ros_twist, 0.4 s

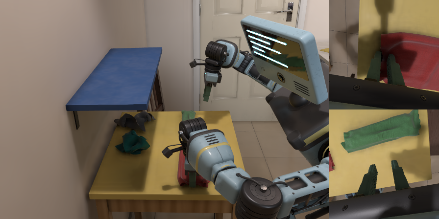R 485 -286 142, 19 0 -98, 0 -100 0, 29. L 552 136 14, 1 -5 -100, -6 -100 5, 13. Base. Camera 563 1013 715, 7 -90 -44, -100 -6 -5

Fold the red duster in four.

right_twist: {linear: {x: 0.000, y: 0.000, z: 0.000}, angular: {x: 0.00, y: 0.00, z: 0.00}}
right_gripper: {position: 0.029}
left_twist: {linear: {x: 0.000, y: -0.009, z: 0.001}, angular: {x: 0.01, y: 0.00, z: 0.00}}
left_gripper: {position: 0.008}
cmd_vel: {linear: {x: 0.000, y: 0.000}, angular: {z: 0.000}}
